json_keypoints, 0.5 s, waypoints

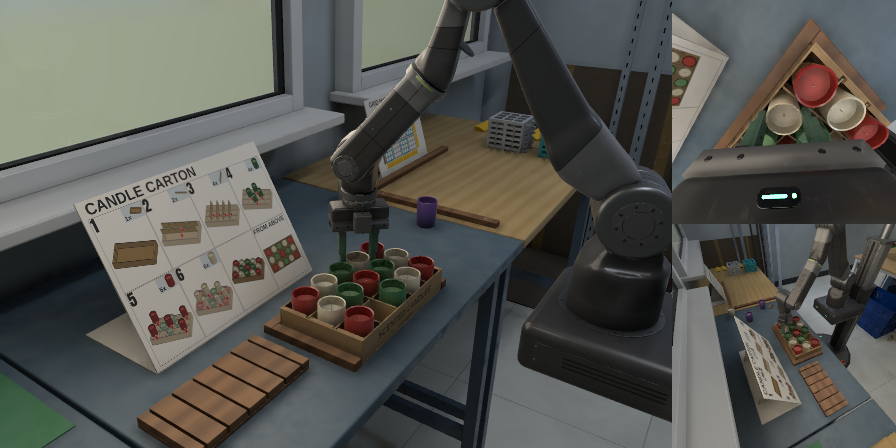R 520 82 68, 0 0 -100, -70 -71 0, 49. Base. Camera -53 966 625, 53 -74 -41, -81 -58 1
{"arm": {"points": [519.6, 81.5, 187.9, 544.1, 106.4, 68.1, 496.0, 57.4, 67.7]}, "base": [0.0, 0.0, 0.000]}

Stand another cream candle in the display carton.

{"arm": {"points": [519.5, 81.2, 187.4, 549.3, 111.5, 67.6, 490.7, 51.8, 67.2]}, "base": [-0.1, -0.2, 0.000]}
